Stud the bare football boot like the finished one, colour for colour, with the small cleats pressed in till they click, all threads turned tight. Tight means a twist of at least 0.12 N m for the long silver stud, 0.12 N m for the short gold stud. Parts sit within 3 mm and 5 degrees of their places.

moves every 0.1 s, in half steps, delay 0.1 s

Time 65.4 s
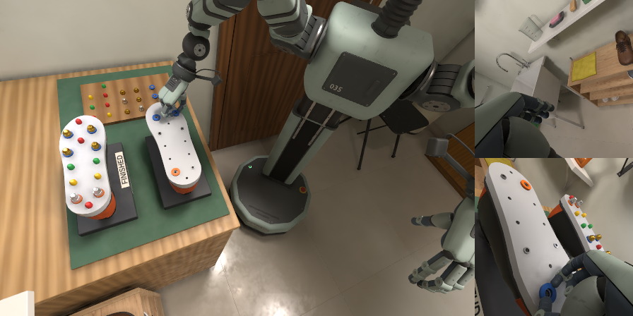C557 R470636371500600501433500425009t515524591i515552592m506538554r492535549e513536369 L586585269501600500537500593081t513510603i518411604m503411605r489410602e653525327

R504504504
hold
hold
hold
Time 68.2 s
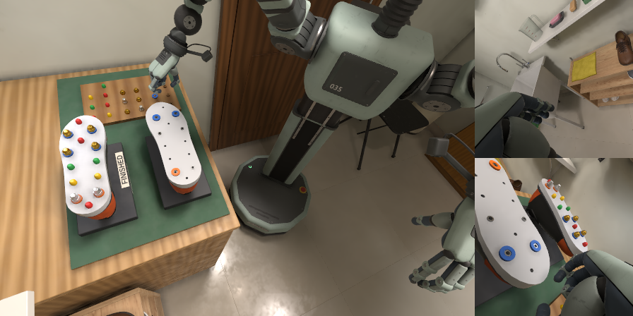C557 R460629391500600501426501432020t513517591i514562591m505537562r492534556e505532383 L586585269501600500537500593081t513510603i518411604m503411605r489410602e653525327

R462542573500512502500
R467556567500512502500
R467560567500510500500
R467558567500510500500
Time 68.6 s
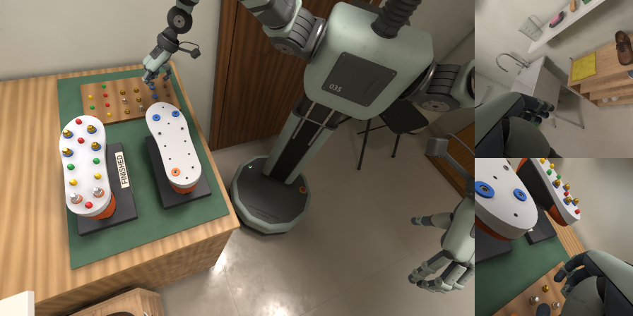C557 R451640407500600501421500439020t513517591i514562591m505537562r492534556e491540397 L586585269501600500537500593081t513510603i518411604m503411605r489410602e653525327

R466556571500512502500
R464552573500512502500
R464548573500512500500
R466548571500512500500
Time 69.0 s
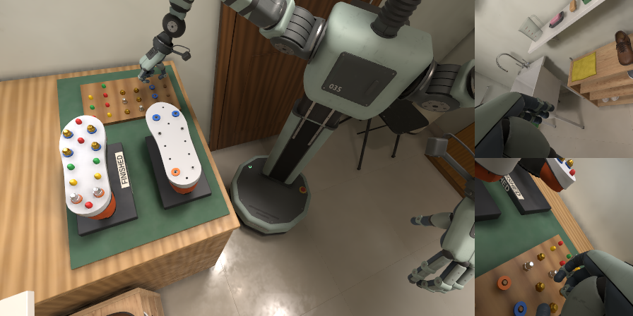C557 R442654425500600501415500447020t513517591i514562591m505537562r492534556e482552410 L586585269501600500537500593081t513510603i518411604m503411605r489410602e653525327

R471548561502510502500
R478544546502510502500
R488536527500508500500
R495528512500506502500
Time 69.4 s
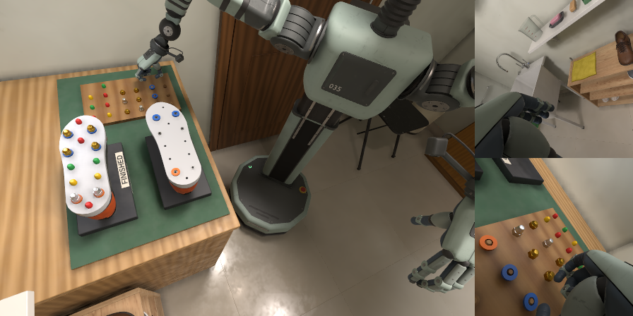C557 R437663433500600501412501452020t513517591i514562591m505537562r492534556e479561419 L586585269501600500537500593081t513510603i518411604m503411605r489410602e653525327

R500518504
R504512500
R502506500
hold
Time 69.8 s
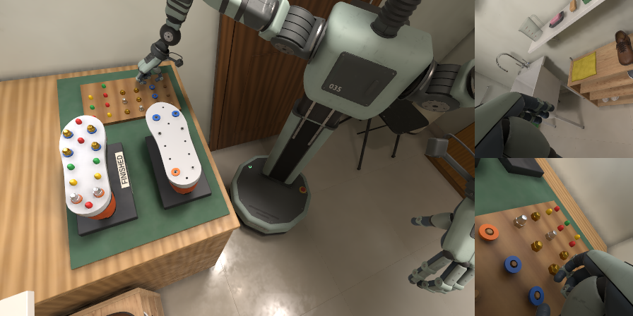C557 R437666434499600501412500453020t513517591i514562591m505537562r492534556e478563420 L586585269501600500537500593081t513510603i518411604m503411605r489410602e653526327

hold
hold
R504508500
R504518498
R502520500
